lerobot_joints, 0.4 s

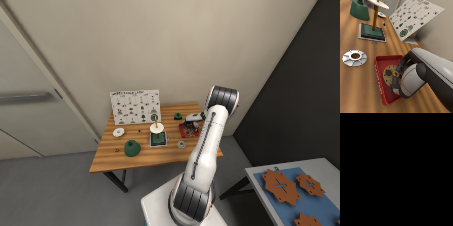R joints 55 44 96 31 67 -135, 481 -337 4, -5 15 -99, 86 51 4, 8, tips 24 45 154, 25 86 157, 9 64 89, -14 61 79, -31 59 72. Torso joints 485. Camera 14 114 797, 64 -36 -68, -49 -87 0
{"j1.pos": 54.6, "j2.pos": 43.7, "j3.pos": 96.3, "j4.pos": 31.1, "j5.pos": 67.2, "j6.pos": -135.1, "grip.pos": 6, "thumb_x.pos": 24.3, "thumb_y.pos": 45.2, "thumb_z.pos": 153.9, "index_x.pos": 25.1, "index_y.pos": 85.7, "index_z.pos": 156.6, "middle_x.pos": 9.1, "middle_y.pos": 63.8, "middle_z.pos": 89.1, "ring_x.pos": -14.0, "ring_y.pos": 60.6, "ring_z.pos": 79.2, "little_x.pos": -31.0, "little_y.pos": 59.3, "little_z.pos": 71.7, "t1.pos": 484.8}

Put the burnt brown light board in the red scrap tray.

{"j1.pos": 54.6, "j2.pos": 43.9, "j3.pos": 96.3, "j4.pos": 31.3, "j5.pos": 67.0, "j6.pos": -135.3, "grip.pos": 10, "thumb_x.pos": 24.3, "thumb_y.pos": 41.2, "thumb_z.pos": 153.8, "index_x.pos": 25.2, "index_y.pos": 89.7, "index_z.pos": 156.7, "middle_x.pos": 9.1, "middle_y.pos": 63.6, "middle_z.pos": 89.7, "ring_x.pos": -14.7, "ring_y.pos": 60.4, "ring_z.pos": 79.2, "little_x.pos": -30.3, "little_y.pos": 59.3, "little_z.pos": 71.6, "t1.pos": 484.7}
